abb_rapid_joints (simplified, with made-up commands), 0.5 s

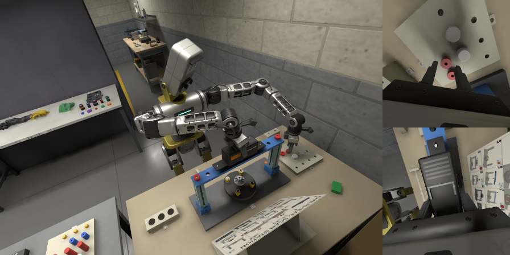R joints 115 -2 -100 67 124 -77 155, 451 119 1085, -1 26 -97, 100 1 -1, 56. L joints 86 77 -107 79 93 -69 -134, 403 523 830, 0 0 -100, 71 -70 0, 42. Torso joints 400. Base. Camera 907 -229 1685, -75 24 -61, 41 90 -16
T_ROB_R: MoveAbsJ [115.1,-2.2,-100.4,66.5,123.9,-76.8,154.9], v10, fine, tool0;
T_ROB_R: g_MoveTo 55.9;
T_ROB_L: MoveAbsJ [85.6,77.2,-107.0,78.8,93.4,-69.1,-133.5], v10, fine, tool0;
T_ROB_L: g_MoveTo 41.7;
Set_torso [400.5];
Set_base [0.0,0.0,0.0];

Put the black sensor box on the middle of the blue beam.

T_ROB_R: MoveAbsJ [114.2,-1.7,-100.9,67.9,123.0,-75.6,155.4], v30, fine, tool0;
T_ROB_R: g_MoveTo 42.1;
T_ROB_L: MoveAbsJ [85.6,77.4,-107.0,79.0,93.3,-69.0,-133.4], v10, fine, tool0;
Set_base [-0.2,-0.1,0.0];
